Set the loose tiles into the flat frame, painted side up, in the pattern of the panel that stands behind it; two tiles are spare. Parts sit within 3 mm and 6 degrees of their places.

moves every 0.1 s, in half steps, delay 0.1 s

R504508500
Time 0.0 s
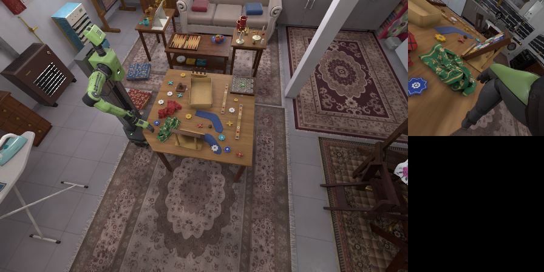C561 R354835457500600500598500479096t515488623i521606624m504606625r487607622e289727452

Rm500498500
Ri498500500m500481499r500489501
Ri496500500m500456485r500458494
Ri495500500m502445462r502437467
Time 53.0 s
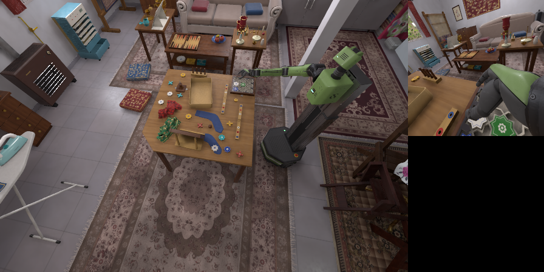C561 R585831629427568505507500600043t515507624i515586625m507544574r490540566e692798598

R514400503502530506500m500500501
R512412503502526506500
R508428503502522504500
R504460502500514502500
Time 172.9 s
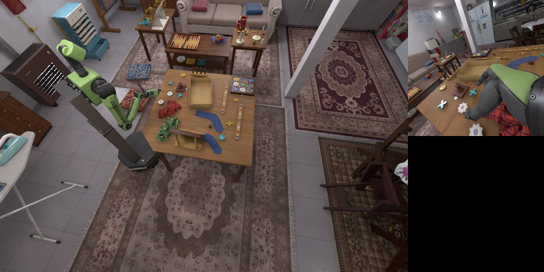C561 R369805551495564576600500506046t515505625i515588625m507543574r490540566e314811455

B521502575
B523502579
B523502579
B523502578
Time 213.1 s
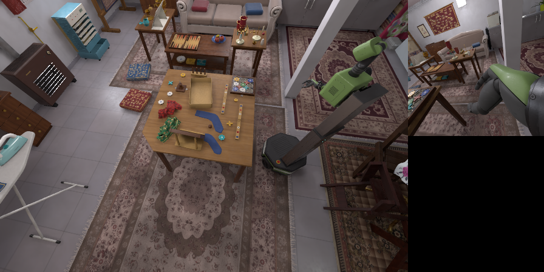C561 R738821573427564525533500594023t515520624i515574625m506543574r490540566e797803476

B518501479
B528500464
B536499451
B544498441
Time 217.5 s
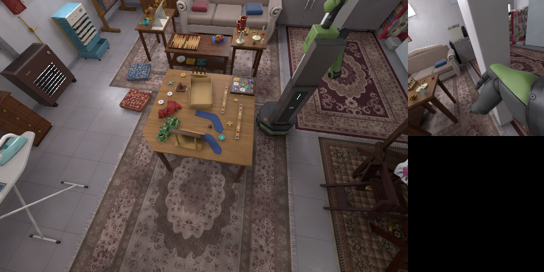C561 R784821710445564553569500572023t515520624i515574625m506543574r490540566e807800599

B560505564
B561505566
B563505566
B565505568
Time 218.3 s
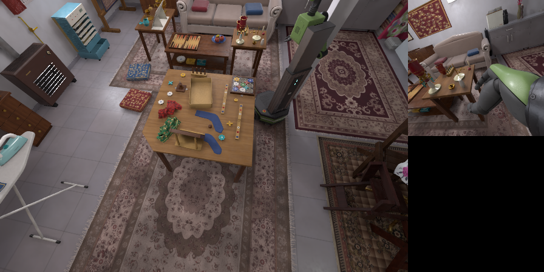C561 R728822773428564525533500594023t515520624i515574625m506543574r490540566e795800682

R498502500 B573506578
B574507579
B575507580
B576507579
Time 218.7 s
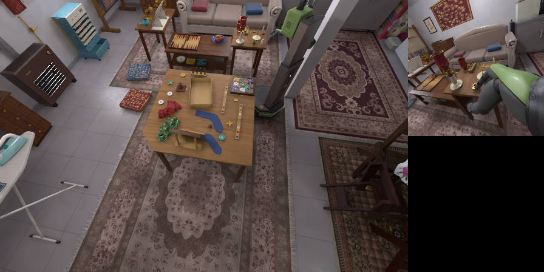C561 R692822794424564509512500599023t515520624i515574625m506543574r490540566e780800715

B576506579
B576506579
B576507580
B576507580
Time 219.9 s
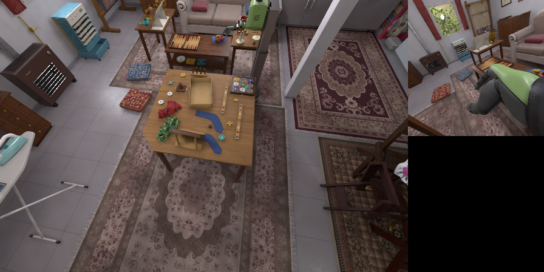C561 R546822800438565455441501581023t515520624i515574625m506543574r490540566e665800802

B567504568
B565504566
B563504565
B561503563
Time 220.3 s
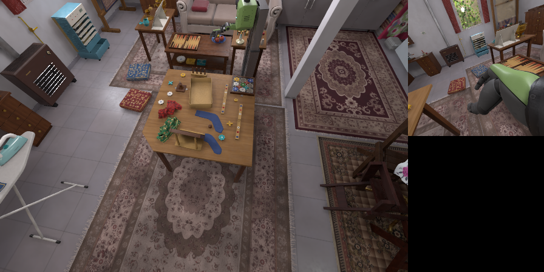C561 R502822778452565441423500564023t515520624i515574625m506543574r490540566e611800810

B558503560
B556503558
B553503556
B551502552
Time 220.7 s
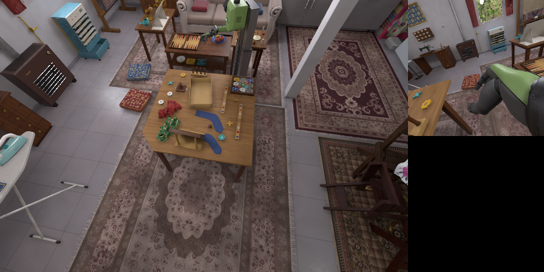C561 R472822754464564433412500548023t515520624i515574625m506543574r490540566e574800806

B548502549
B545502547
B541502544
B538501540
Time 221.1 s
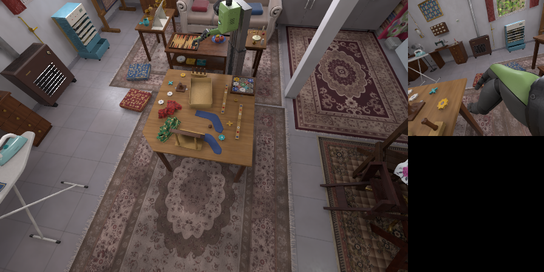C561 R452822731475565428406500534023t515520624i515574625m506543574r490540566e546800798

B535501536
B532501533
B528501529
B525500525
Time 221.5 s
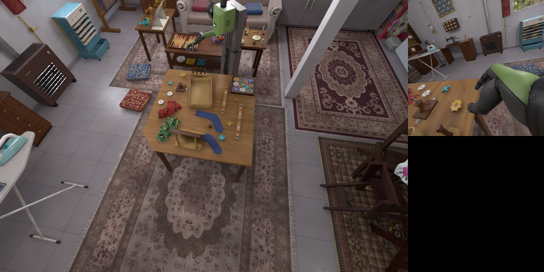C561 R440822712483565426403500523023t515520624i515574625m506543574r490540566e526800790

R502502502 B522500521
B518500518
B514500516
B510500512
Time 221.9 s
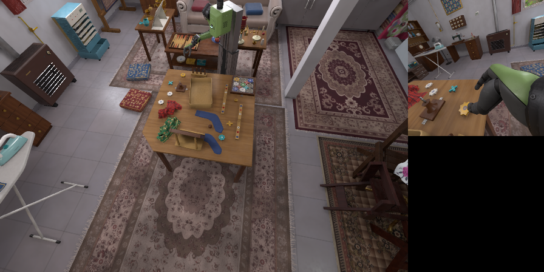C561 R433822701487565425401500517023t515520624i515574625m506543574r490540566e515800785

B506500509
B502500506
B500500513
B500500528
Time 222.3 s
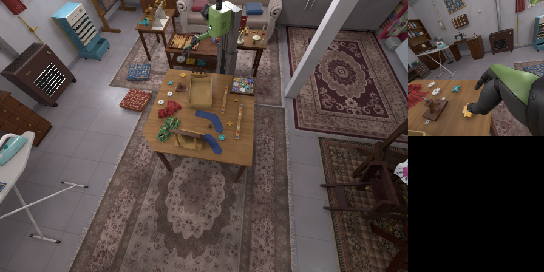C561 R432822698489565424401500515023t515520624i515574625m506543574r490540566e513800784

B500500546
R498502496 B500500556
B500500557
B500500548
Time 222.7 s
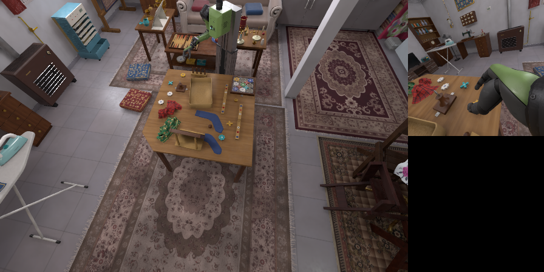C561 R435822686498564424400500504023t515520624i515574625m506543574r490540566e506800781

B500500531
hold
R500502502
hold
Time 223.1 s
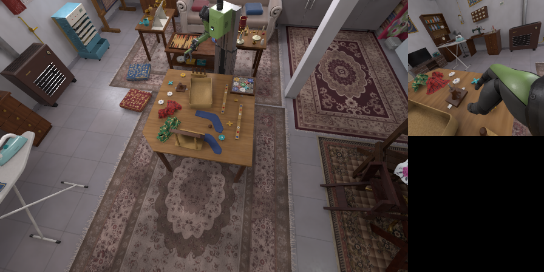C561 R439821676505565424400500494023t515520624i515574625m506543574r490540566e500800778

hold
hold
hold
R483512493502502500500t500493500i500506500
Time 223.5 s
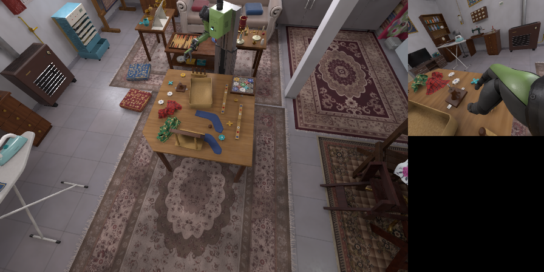C561 R439821677505564424400500494023t515520624i515574625m506543574r490540566e500800778

R463524483t500485500i500515500
R442536473504504502500
R426542466504506502500
R417544463504508502500
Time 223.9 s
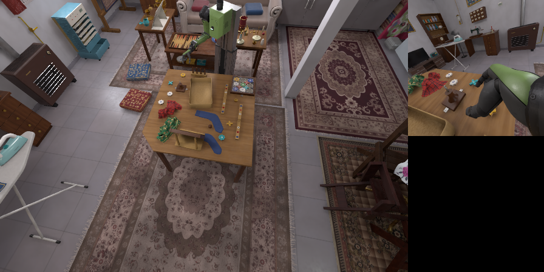C561 R430827673502566425400499496044t515507624i515587625m506543574r490540566e493805771

R415544463504508502500
R414544465506508500500
R414542465506508500500
R412542465504508500500
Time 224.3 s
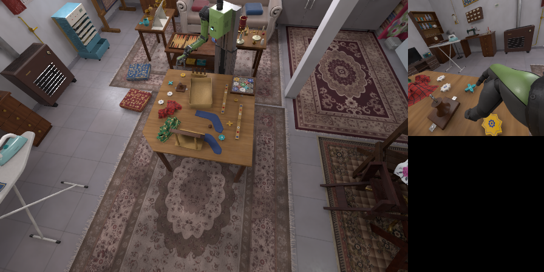C561 R412836665497569427400498502046t515505624i515589625m506543574r490540566e481809758

R414544465502508500500
R417548463502508500500
R421550464504506500500
R430552467504506498500
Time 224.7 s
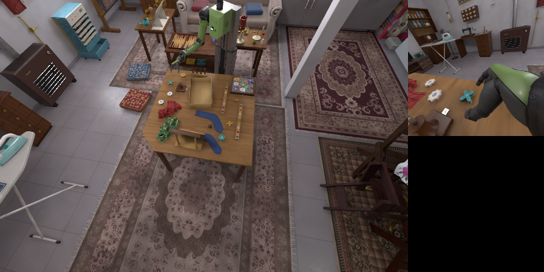C561 R394846657494570429400498507046t515505624i515589625m506543574r490540566e470810743

R444552470
R464546477502502498500
R479536484
R491520491500502498500
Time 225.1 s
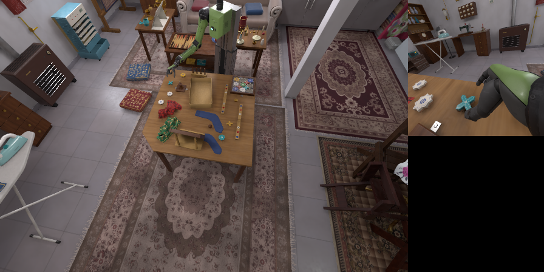C561 R384855651493571430400499509046t515505624i515589625m506543574r490540566e464809734

R496508498
R498502500500500500500
hold
R500504498t500505500i500495500
R499514482500498500500i500494500
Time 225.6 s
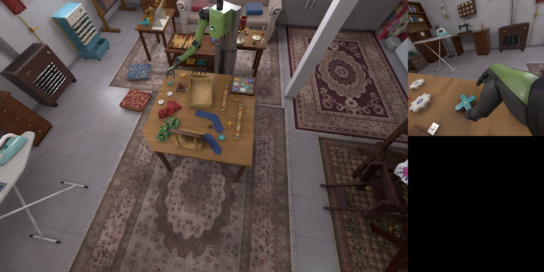C561 R383857650493571430400500510046t515505624i515588625m506543574r490540566e463809731

R497524466500496500500t500505500i500494500
R495534460500496500500t500504500i500494500
R497538464500496500500t500504500i500494500
R498536476t500504500i500495500
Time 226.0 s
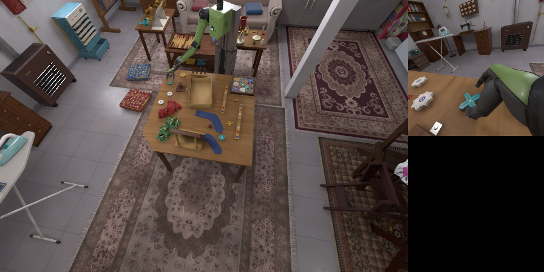C561 R383862643495571430400500507036t515511624i515580625m506543574r490540566e461807722

R499528490t500503500i500495500
R500518498t500504500i500496500
R500512500t500504500i500496500
Rt500504500i500496500
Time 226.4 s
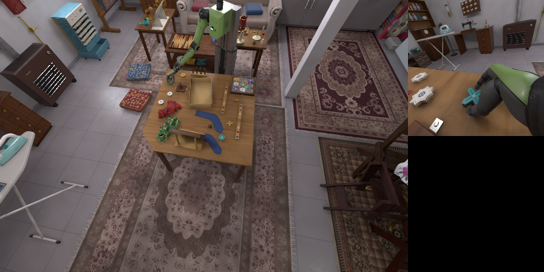C561 R383867641496571429400500506029t515515624i515575625m506543574r490540566e459806719

Rt500504500i500496500
Rt500504500i500496500
Rt500504500i500496500
Rt499504500i499496500
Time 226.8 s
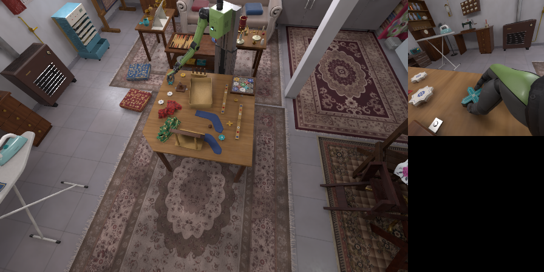C561 R383867641496571430400500506023t515520624i516571625m506543574r490540566e459806719

Rt499504500i499496500
Rt500504500i500496500
Rt500501500i500499500
Rt501505499i501494499m500500499r500500499
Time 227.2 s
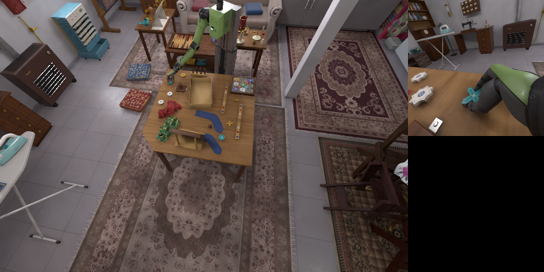C561 R383867641496571430400500506017t515524624i515567626m506543574r490540566e459806719

Rt501507498i501492498m500500497r500500497
hold
Rt500507499i500492498m500500497r500500497
Rm500500497r500500497
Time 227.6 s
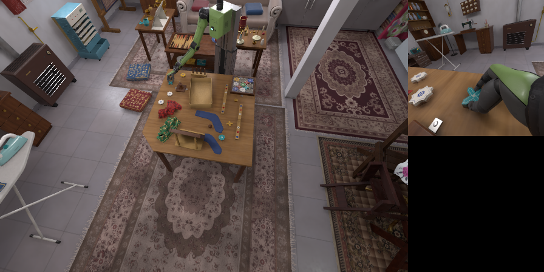C561 R383867641496571430400500506015t515525624i516566625m506543571r490540563e459806719

Rm500500497
R498504498t500508499m500500497r500500497
hold
R498504498m500500497r500501498
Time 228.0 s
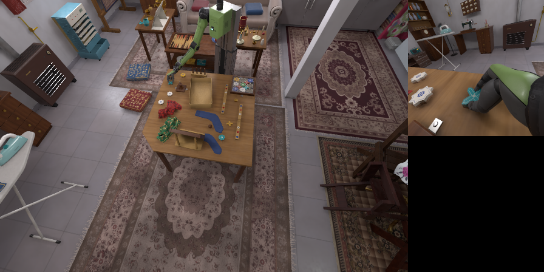C561 R382867641496571430400500506015t515525624i515566625m506543567r490540559e459806719

hold
hold
R500492498i501493498m500501498r500501499
R502480500
R507464511
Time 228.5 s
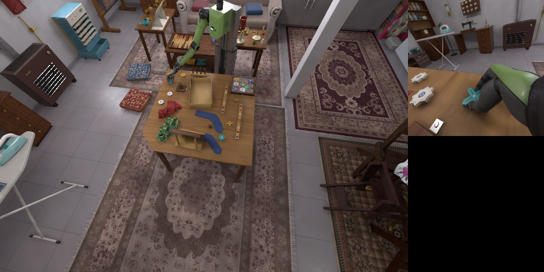C561 R382866641496571430400500506015t515525624i515566625m506544564r490542558e459806719

R516454525498502500500r500501499
R529448538496502502500t501509498i501491498
R538448551496502502500t501511497i502489497
R546450560496502502500t501513497i502488497r500501499
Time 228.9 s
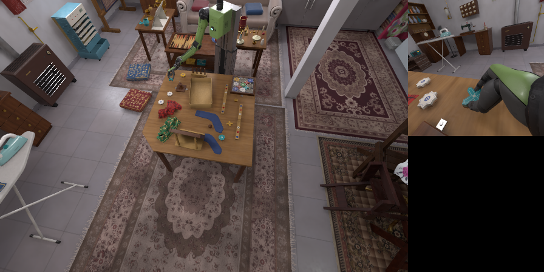C561 R387855648494570429400500508015t515525624i515566625m506544563r490543557e465809729

R551448566496502502500t501514496i502486496m500501499
R555448568494500502500t501515496i502484496
R557448571t502516496i503484495
R557448573496498502500
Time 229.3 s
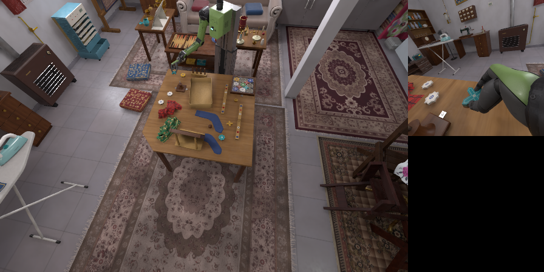C561 R399842665493568427400499508014t515526624i515565625m506545562r490544556e474809755

R555448572494496502500
R549454562494494500500
R540462549494494498500
R524480528
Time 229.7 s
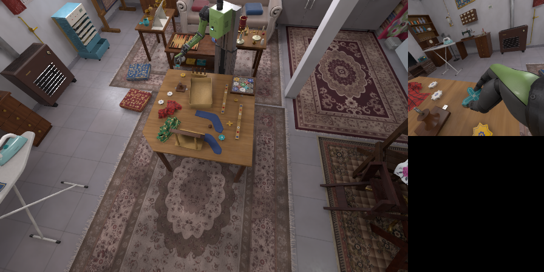C561 R409831678496565424400500505014t515526624i516565625m506545562r490544556e475800776

hold
hold
hold
R500502500
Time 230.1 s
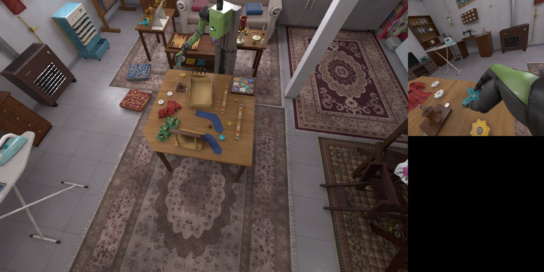C561 R410830679497564424400500504014t515526624i516565625m506545562r490544556e474799778

B500500503
B500500508
B499500514
B498500520
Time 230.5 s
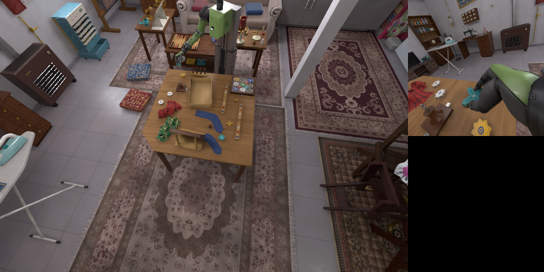C561 R411830677498564423400500503014t515526624i516565625m506545562r490544556e474799778

B498500525
Rt503516495i501485495 B498500530
B498500535
R502502498 B497500541
